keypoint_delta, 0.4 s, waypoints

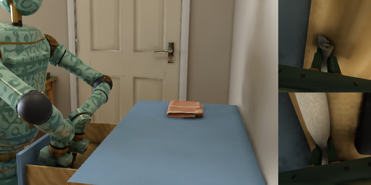R -326 580 1141, -26 96 6, 94 27 -20, 14. L -291 581 1301, -26 96 6, 94 27 -19, 13. Base. Camera 1217, 0 21 98, 100 -1 0

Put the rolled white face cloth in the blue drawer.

R502496499486495503514503497 L502495500508504498488498502 B500500500
